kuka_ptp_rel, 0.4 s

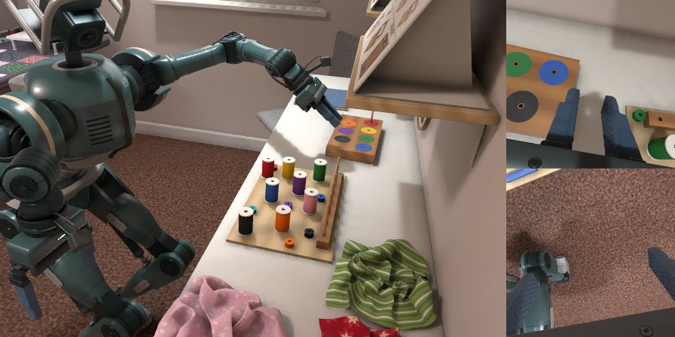R joints -1 92 18 116 -81 104 -153, 336 -423 59, 0 0 -100, 0 -100 0, 110. L joints 107 53 -97 98 -118 63 55, 627 275 127, 76 3 -64, 3 -100 -1, 24. Torso joints 218. Base. Camera 793 -769 571, -31 81 -50, 93 37 3

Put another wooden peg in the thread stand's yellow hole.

R: PTP_REL {A1 0.00, A2 -0.13, A3 -0.03, A4 0.07, A5 -0.12, A6 0.02, A7 0.03}
L: PTP_REL {A1 -1.90, A2 -12.48, A3 0.82, A4 -0.02, A5 -4.92, A6 5.97, A7 12.05}
